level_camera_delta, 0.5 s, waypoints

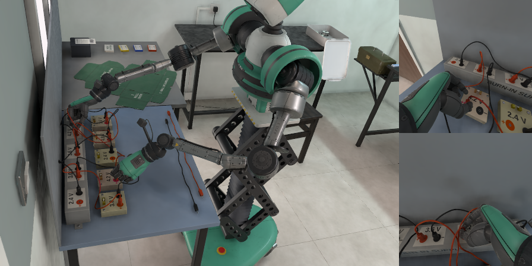R -383 872 1177, -3 80 -60, -100 1 6, 0, tips 18 40 123, 17 53 124, 7 44 64, -10 42 57, -22 42 52. L -187 898 974, -52 77 36, 55 -3 83, 10, tips 15 -29 124, 15 -64 125, 6 -43 74, -10 -40 67, -21 -39 59. Base. Camera 972, 7 58 81, 99 -12 0

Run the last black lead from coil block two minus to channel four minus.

R501492501500500500510t497489501i497513502m499499509r500498509l501498506 L500499500500500500501t500501500i500499500m500500500r500500501l499500500 B500500500
